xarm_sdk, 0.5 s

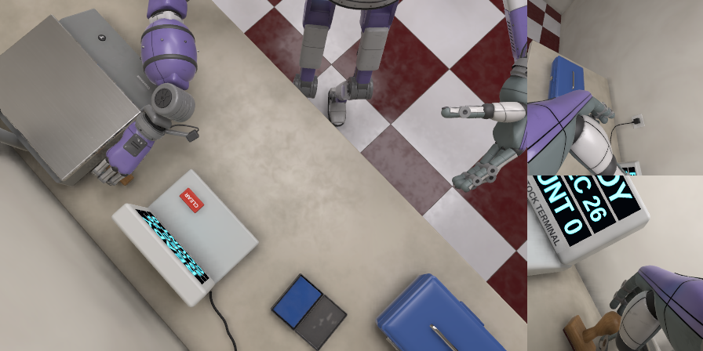R 469 -577 67, 19 -63 -76, 81 -34 48, 39, tips 15 17 125, 21 73 126, 4 69 126, -12 72 122. L 467 47 409, 37 -92 -10, -84 -38 40, 96, tips 15 12 123, 21 -106 124, 4 -106 125, -13 -107 122. Camera 601 -242 1020, -14 0 -99, -4 100 1
right.set_servo_cartesian([469.5, -576.8, 66.9, 147.7, 26.5, 51.7])
right.set_gripper_position(342)
right.move_thumb(15.2, 17.4, 124.6)
right.move_index(20.9, 72.7, 125.7)
right.move_middle(4.3, 69.3, 125.9)
right.move_ring(-12.4, 72.3, 121.8)
left.set_servo_cartesian([466.8, 47.1, 408.7, 104.1, -65.9, 9.0])
left.set_gripper_position(850)
left.move_thumb(15.0, 12.0, 123.1)
left.move_index(21.1, -105.6, 124.2)
left.move_middle(4.0, -106.2, 125.3)
left.move_ring(-12.6, -106.9, 121.5)

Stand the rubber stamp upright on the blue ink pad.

right.set_servo_cartesian([468.9, -576.9, 66.8, 147.7, 26.5, 51.7])
right.set_gripper_position(105)
right.move_thumb(15.2, 22.6, 124.6)
right.move_index(20.9, 61.0, 125.7)
right.move_middle(4.3, 63.2, 125.1)
right.move_ring(-12.4, 62.6, 121.6)
left.set_servo_cartesian([466.8, 47.1, 408.6, 104.1, -65.9, 9.0])
